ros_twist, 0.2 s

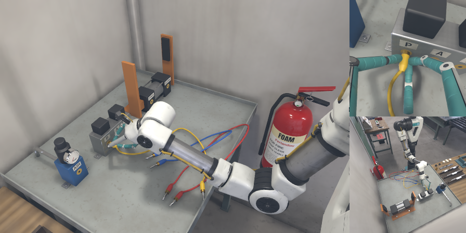R 713 -140 51, 71 5 -70, -15 -96 -22, 5, tips 0 -17 196, 3 3 201, -3 4 201. Base. Camera 162 332 763, 39 -65 -65, -87 -50 -2

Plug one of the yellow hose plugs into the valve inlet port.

twist: {linear: {x: -0.002, y: 0.000, z: 0.001}, angular: {x: 0.00, y: 0.00, z: 0.00}}
gripper: {position: 0.081}
thumb: {thumb_x: 0.000, thumb_y: 0.000, thumb_z: 0.000}
index: {index_x: 0.000, index_y: 0.000, index_z: 0.000}
middle: {middle_x: 0.000, middle_y: 0.000, middle_z: 0.000}
cmd_vel: {linear: {x: 0.000, y: 0.000}, angular: {z: 0.00}}
